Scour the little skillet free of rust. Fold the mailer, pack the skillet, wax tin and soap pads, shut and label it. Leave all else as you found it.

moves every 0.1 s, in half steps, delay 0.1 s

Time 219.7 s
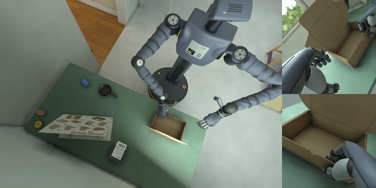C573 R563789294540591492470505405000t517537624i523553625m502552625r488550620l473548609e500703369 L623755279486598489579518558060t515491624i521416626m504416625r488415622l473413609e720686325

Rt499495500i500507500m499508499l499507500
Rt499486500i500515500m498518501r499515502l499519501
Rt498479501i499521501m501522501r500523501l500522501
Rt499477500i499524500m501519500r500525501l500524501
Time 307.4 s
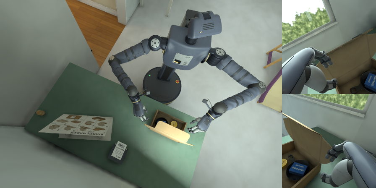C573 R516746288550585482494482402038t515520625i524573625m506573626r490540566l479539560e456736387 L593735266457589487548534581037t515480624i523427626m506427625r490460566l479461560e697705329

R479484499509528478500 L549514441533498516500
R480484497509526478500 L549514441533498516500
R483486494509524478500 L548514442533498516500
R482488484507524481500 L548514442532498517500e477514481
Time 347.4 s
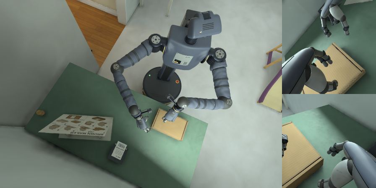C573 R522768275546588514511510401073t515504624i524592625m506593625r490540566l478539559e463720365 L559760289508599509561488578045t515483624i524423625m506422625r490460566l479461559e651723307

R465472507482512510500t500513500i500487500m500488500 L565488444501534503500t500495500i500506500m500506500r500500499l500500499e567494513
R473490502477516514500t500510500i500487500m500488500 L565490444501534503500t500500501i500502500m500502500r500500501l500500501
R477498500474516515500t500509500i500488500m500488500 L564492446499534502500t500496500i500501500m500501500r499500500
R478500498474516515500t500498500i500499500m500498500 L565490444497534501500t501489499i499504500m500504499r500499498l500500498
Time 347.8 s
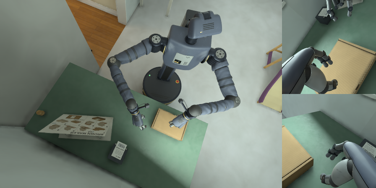C573 R513761276539592499503498400043t515520624i524578625m506578625r490540566l478539559e458715373 L573756278508599507578489561040t515481624i524426625m506425625r490460565l479461559e664721310

R480500497473516516500t500504499i500498500m500498499r500500499 L567490442497536501500t500501500i500500501m500501500r500500501l501500500
R479500499473518516500t500501500i500497500m500497500r499500500 L565490444499536502500t500503500i500499500r500500501
R479502499473518516500t500503500i500495500r500500501 L565490444499534502500
R478500498473518516500t500502500i500495500m500496500r500500501 L561492448500532500500
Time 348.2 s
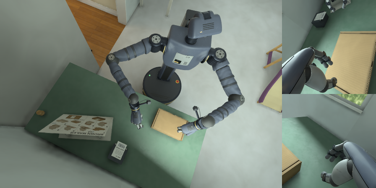C573 R508760275527593477492478403033t515524624i524572625m506572625r490540566l478539559e455716379 L587753266508600503592491539037t515478624i524426626m506426625r490460566l479461559e671721312

R479500496473516516500t500504500i500498500m500499500r501500500 L538496469500522500500
R479502496473516516500t501510498i499496499m500496499r500500497l501500498 L511500490
R478502498473518516500t500501500i500499500m500499500r500500499l501500500
R479500496472518515500t500505498i500496499m500496499r500500499l500500499
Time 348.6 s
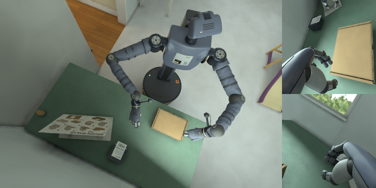C573 R503760274512589456484458411024t516528624i524567625m506568625r490540566l479539559e454722383 L596752258508600502597492524040t515481624i524425625m506426625r490460566l479461559e672721312

R480502495472516515500t499495501i500501501m500501501r500500501l500500502e502522504
R480504495472518518500r500500501l500500501e504524500
R479502496472518518500
R479502496473518516500
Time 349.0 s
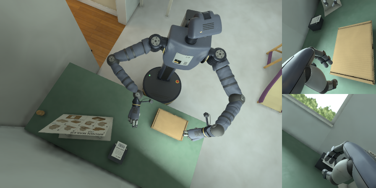C573 R498759272495578438479438424024t515528624i523566625m506567625r490540565l479539559e455728384 L595752258508600502597492524040t515481624i524425625m506426625r490460566l479461559e672721312

R479502496473518516500
R480504495473516516500
R478508491473516516500
R479512485475516513500
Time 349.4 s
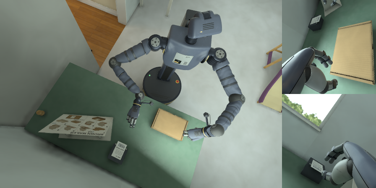C573 R492758271477562425479422441026t515526624i523567626m506568625r490540566l479539559e457735383 L595752258508600502597492524040t515481624i524425625m506426625r490460566l479461559e672721312

R476524474481512512500
R474536463486508508500e522522472
R472550447492504505500e528522463
R471560437496502502500e534524457
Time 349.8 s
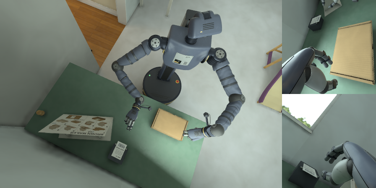C573 R487762265466548419481413456026t515526624i523567626m506568625r490540566l479539559e462742379 L595752258508600502597492524040t515481624i524425625m506426625r490460566l479461559e672721312

R469568433e539526456
R469564436e542522455
R482542461
R494516487
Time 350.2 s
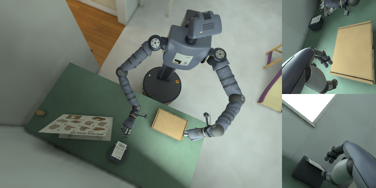C573 R480776251465546419481411457026t515526624i523567626m506568625r490540566l479539559e471748369 L595752258508600502597492524040t515481624i524425625m506426625r490460566l479461559e672721312

hold
R499500502
R498502496
R490508478500502500500
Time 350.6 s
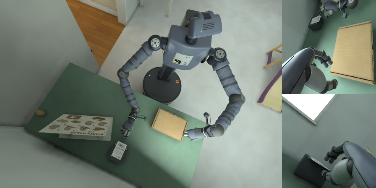C573 R479777249465547419481412457026t515526624i523567626m506568625r490540566l479539559e472748368 L595752259508600502597492524040t515481624i524425625m506426625r490460566l479461559e672721312

R483514459
R484512454
R484506462
R483502466
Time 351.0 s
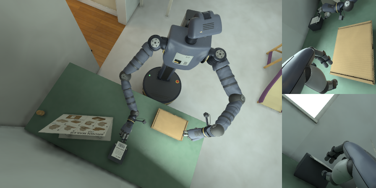C573 R476779242464547419481412457026t515526624i523567626m506568625r490540566l479539559e477749363 L595752258508600502597492524040t515481624i524425625m506426625r490460566l479461559e672721312

R484500469
R493502481
R499502494
hold
